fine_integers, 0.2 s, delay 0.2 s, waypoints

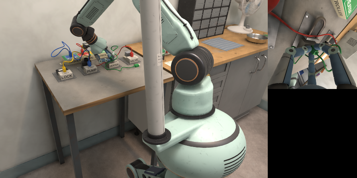R 477 51 854, 2 -62 -78, -1 -78 62, 13, tips 0 -11 144, 15 5 146, -16 5 146. Base. Camera -489 557 1317, 70 -49 -52, -56 -83 3
47739,5102,85365,24679,-48,297,1341,0,-1110,14361,1549,483,14608,-1591,535,14587,0,0,0

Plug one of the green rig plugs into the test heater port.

47401,5641,91383,24930,1344,1172,2754,0,-2119,14700,1805,1079,14696,-1803,1082,14683,0,-2,-2
